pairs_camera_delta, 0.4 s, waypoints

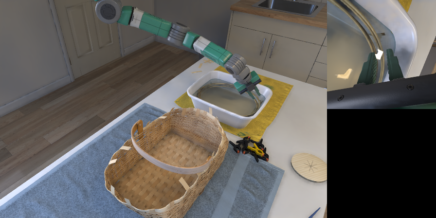R 454 -70 1180, 61 57 55, 78 -54 -31, 20. Base. Camera 778, 0 -78 -62

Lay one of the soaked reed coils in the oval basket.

position x=+20 y=+19 z=+18 rotation rx=+0.0 ry=+0.0 rz=-0.1
